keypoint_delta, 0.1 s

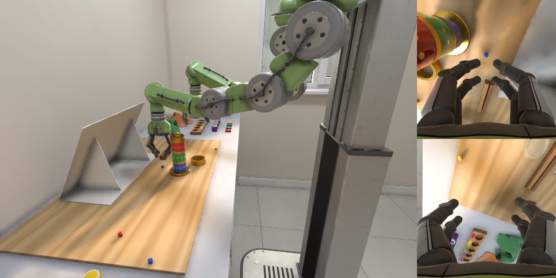R -69 311 1146, 0 100 0, -96 0 -29, 100, tips 19 -58 146, 18 59 147, -18 58 147, -18 -58 147. L -211 386 896, 0 100 -1, -100 0 -4, 22, tips 18 19 147, 18 -19 147, -18 -19 147, -18 19 147. Base. Camera 1260, -1 34 94, 100 2 0

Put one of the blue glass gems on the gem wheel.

R500500500504500501495500499t500499500i500500500m500500500r500501500 L500505500496500500505500500t500500500i500499501m500500500r500500500 B500500500
